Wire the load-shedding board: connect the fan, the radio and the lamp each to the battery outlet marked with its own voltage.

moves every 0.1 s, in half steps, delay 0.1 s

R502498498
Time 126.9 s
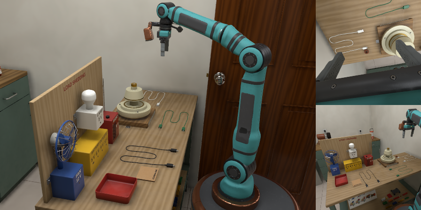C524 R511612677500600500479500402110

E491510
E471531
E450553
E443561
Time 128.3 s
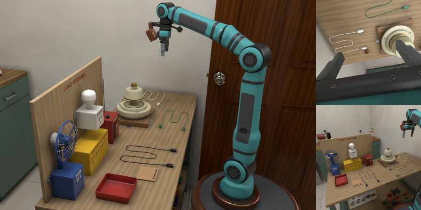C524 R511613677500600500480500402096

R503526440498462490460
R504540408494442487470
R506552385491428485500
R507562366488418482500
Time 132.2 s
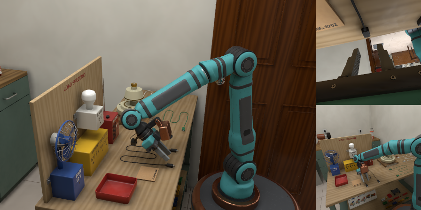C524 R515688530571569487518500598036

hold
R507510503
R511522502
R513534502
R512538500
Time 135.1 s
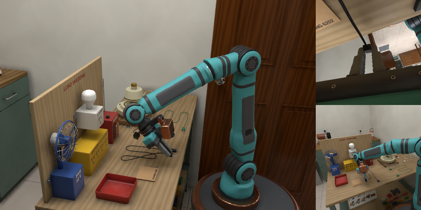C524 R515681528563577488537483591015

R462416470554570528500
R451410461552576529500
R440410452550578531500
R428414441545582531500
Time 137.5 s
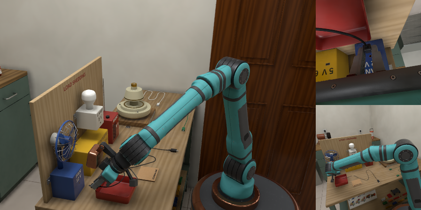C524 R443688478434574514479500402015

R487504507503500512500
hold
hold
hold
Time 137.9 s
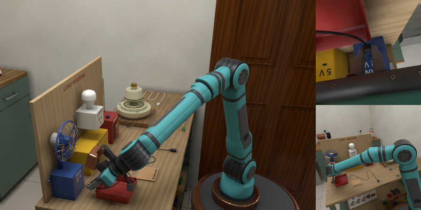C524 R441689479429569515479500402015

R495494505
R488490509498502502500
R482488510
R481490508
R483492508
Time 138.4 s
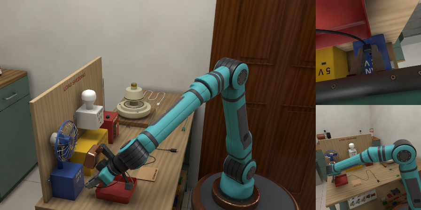C524 R438688480429569515478499402015

R485496505
R487496505
R489496505
R487496505
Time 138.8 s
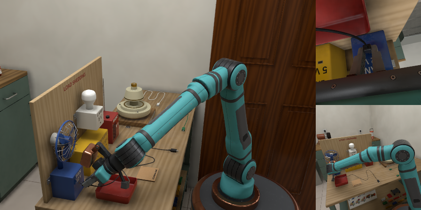C524 R435688481429569515478499402015

R487496505
R483496506
R481496506
R479496507
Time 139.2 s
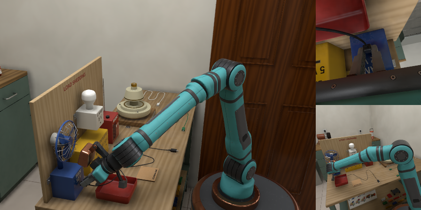C524 R433688481429569515478499402015

R481496506
hold
R484496503
R492496502
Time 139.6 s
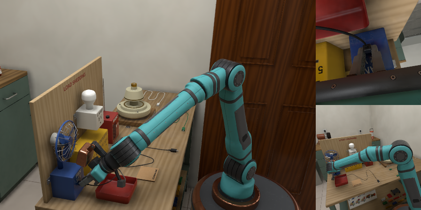C524 R433688482430570515478499402015

R500496500
R502496502
R504496501
hold
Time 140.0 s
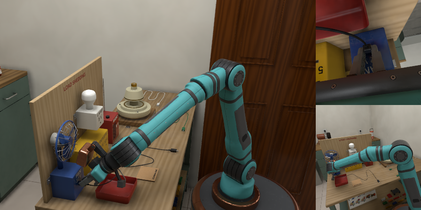C524 R433688482429569515478499402015

hold
R503496503500500502521
hold
hold
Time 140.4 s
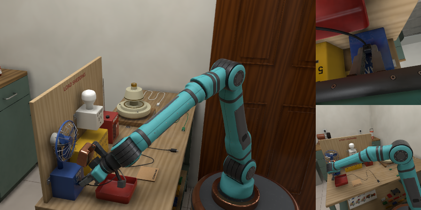C524 R433688482429569515479499402027

hold
R506494499500500498500
R510492498499500494500
R522482497497500488500
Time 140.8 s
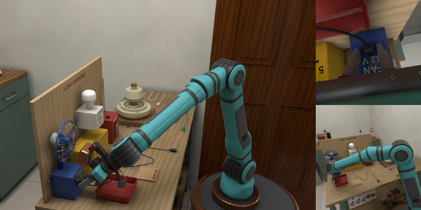C524 R433688482429569515479499402036

R538470496497500478500
R552462495499494467500
R560460495503484458500
R559470506513468454500
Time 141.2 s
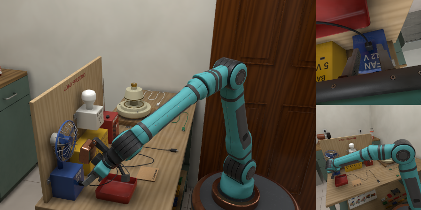C524 R440683481440579513480501402036

R555480521522448453500
R555494539526430454500
R562500556527418455500
R573502575524410454500
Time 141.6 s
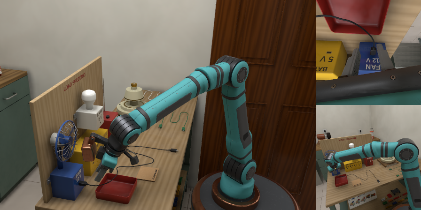C524 R450680485461592508516516403036

R586502588521404456500
R596504602514402456500
R603504614509400456500
R610504621503400457500
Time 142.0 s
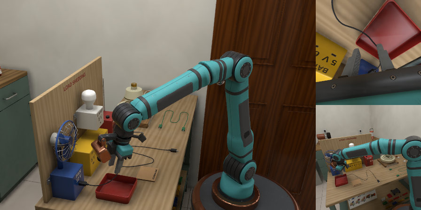C524 R465682501484599503571514431036

R611504624498400460500
R613504624491400461500
R614504625485400461500
R615502625480402461500
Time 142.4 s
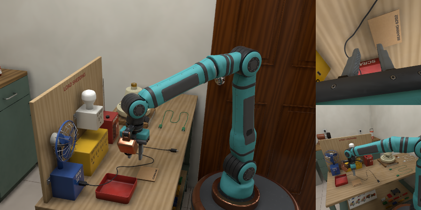C524 R485683522508600498599492487036

R612502622474402463500
R606500616467404466500
R599500608462404467500
R589500597458408467500
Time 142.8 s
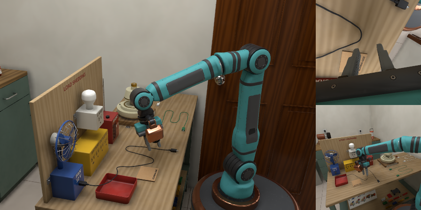C524 R504683543532595493584475548036

R577500582452410467500
R562500566450418471500
R547502550451428474500
R534508534460444481500
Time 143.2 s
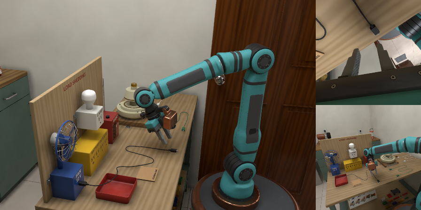C524 R517683557553584489541486590036

R521516522471460486500
R514520513483478492500
R506520507493490496500
R503516504
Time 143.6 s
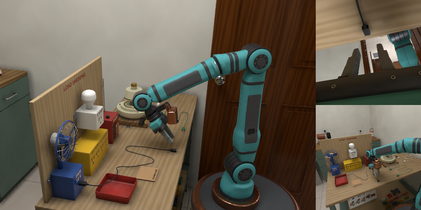C524 R521686561562577488519500598036

hold
R502504500
hold
hold
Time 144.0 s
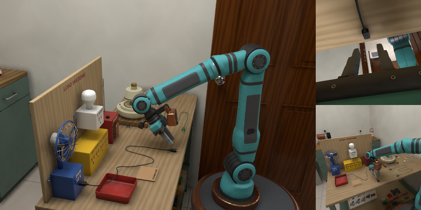C524 R521688561563577488518500598036

hold
R506512501499500496500
R510524500499500494500
R512536500498500490500
R512538500498500488500
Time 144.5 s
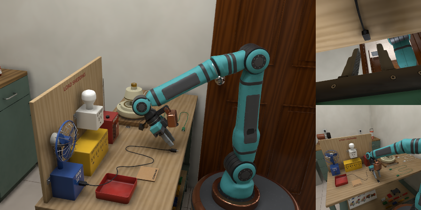C524 R521691561565575488518500598036

R510536498498500488500
R506530499498500490500
R504520499
R504512501499500496500
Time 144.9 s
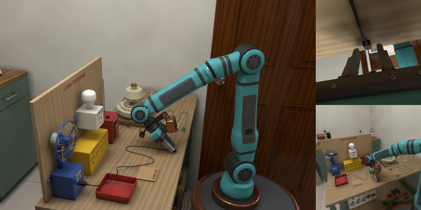C524 R523697560570571487518500598036

hold
hold
hold
R500498500500500500464
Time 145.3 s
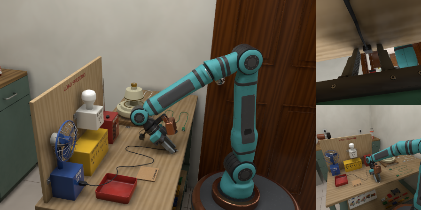C524 R523699560571569487518500598036

hold
hold
hold
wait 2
R502492502501500504500
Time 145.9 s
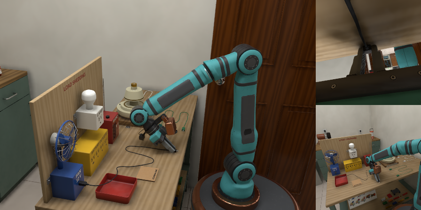C524 R523699560571569487518500598015

R500484502501500508500
R500466502503500518500
R496452501507502527500
R494442501514510534500
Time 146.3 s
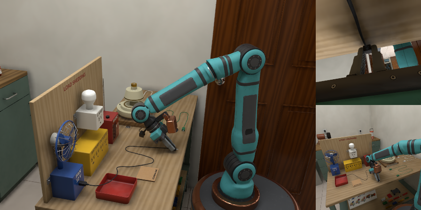C524 R522694560564576488518499598015

R488446500523522536500
R484462499534542534500
R477478498541562531500
R468492494543578528500
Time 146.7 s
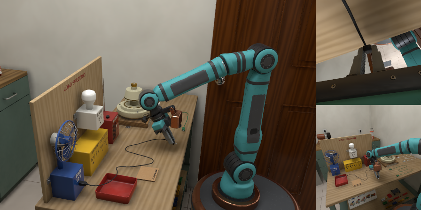C524 R519687560545589492541487590015

R459498492542586529500
R449500487538592530500
R441498485533594532500
R432498482527598533500
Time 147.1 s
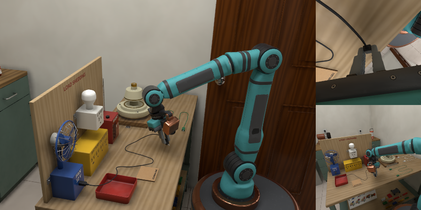C524 R510687558525597497585480549015

R424498479522598534500
R419498478517598534500
R415496477513598535500
R413496476508600536500
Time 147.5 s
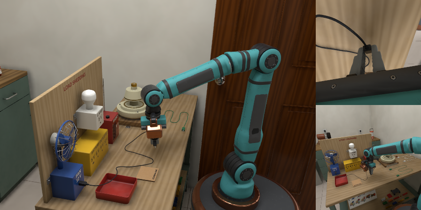C524 R496687554503600500599497489015

R413494475502600538500
R415494478497600540500
R420494479490598542500
R430494482484596542500
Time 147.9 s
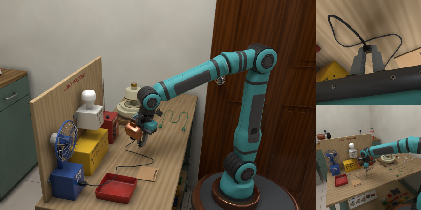C524 R480686550481598505572517433015

R437494485481594542500
R449494488477592543500
R456496490473588542500
R461498495470578544500
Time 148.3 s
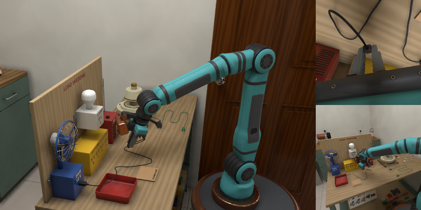C524 R470686547461591509518517403015

R462502499471568547500
R458506504479550547500
R454512509487532545500
R457514510495516537500
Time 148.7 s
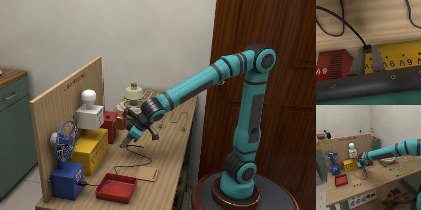C524 R462687548440579514481503402015

R463514509500506531500
R477510505503502522500
R486504503503500514500
hold
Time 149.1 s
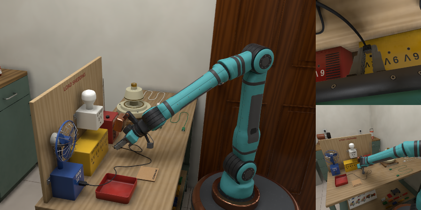C524 R456689549429569516479500402015

R498498502
hold
hold
hold
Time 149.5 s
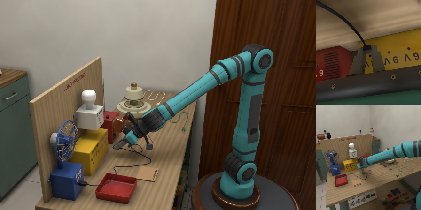C524 R456689549429568516479500402015

R495494505
R488490509
R480490511498500498500
R480490511
R481492508
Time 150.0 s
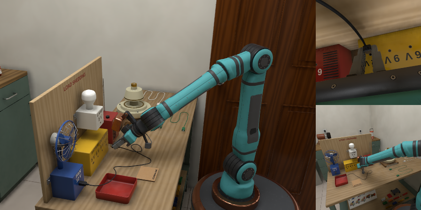C524 R453689550429569515479500402015

R485494507
R489498505
R489498505
R486498503
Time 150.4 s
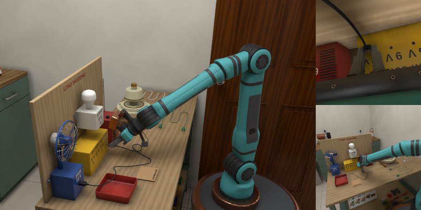C524 R450688551429569515479500402015

R485496505
R483496506
R479496507
R477498507
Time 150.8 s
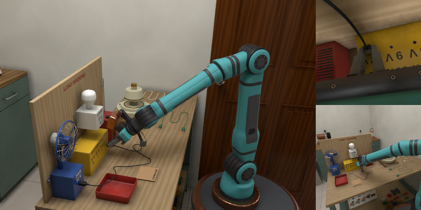C524 R449688551430570515479500402015

R475498508
hold
hold
R493498504
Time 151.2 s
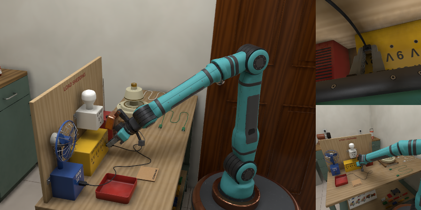C524 R447688551430570515479500402015

R500498502
R504498501
R506496501
hold
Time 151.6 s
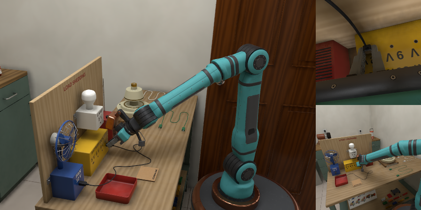C524 R447688551429569515479500402015

R505496503
hold
hold
R505496503500500500521
hold
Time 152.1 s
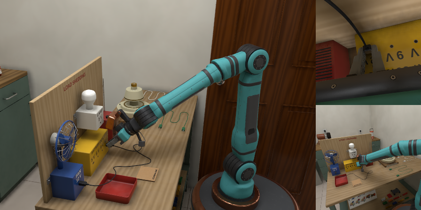C524 R448688551429569515479500402023

hold
hold
R504496499500500498500
R510492498499500496500
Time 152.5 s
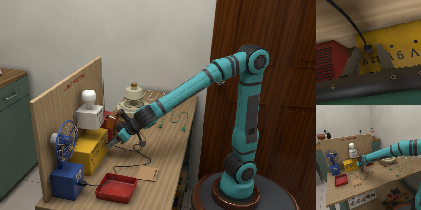C524 R448688551430569515479500402036

R522482497497500488500
R538470496495500479500
R550462495494496471500
R556462496495490466500
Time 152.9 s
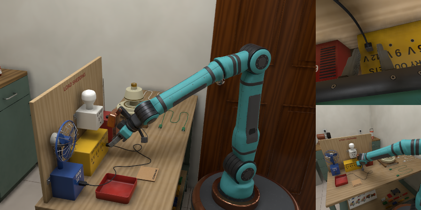C524 R453684551438577513479500402036

R554470505495478466500
R548480517495466473500
R546490537495456481500
R548500556496448484500
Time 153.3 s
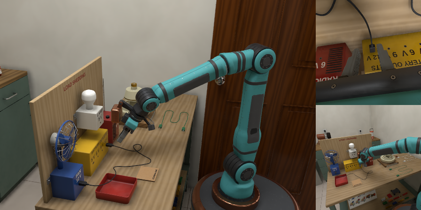C524 R462680553451587501497499400036

R556502574496444488500
R565504590494442492500
R576502604493442495500
R580502614492444498500
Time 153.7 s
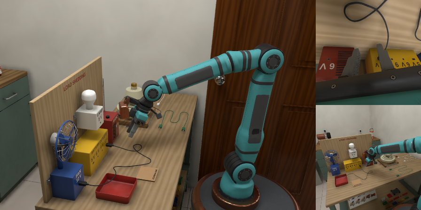C524 R473681568459590482532495405036

R581504618491446501500
R582504618492446503500
R580504618491448504500
R578504615488448507500
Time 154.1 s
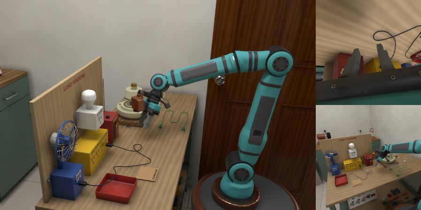C524 R488682589467587464561491421036

R574504613488448509500
R570504610488448510500
R565502606487448512500
R555502594484448515500
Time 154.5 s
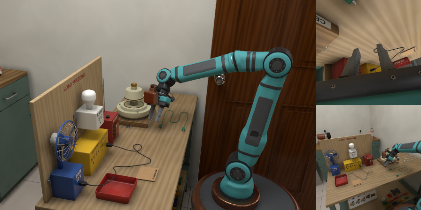C524 R500683609475581448583491446036

R546502578483448518500
R536504558483454518500
R527508541485460515500
R518514526489472512500
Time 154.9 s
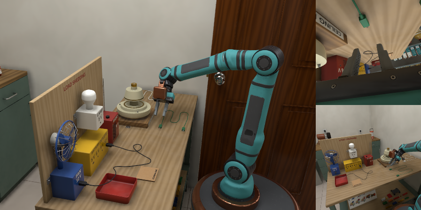C524 R507683621482572433596498472036

R510520514493480506500
R507520504497490503500
R502520502
R502514500
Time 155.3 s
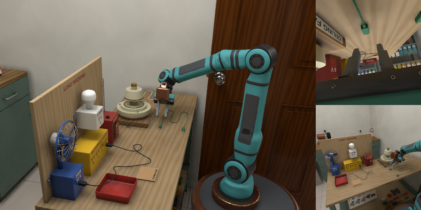C524 R508687623486569429598500481036

hold
hold
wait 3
R502500498
R501500496
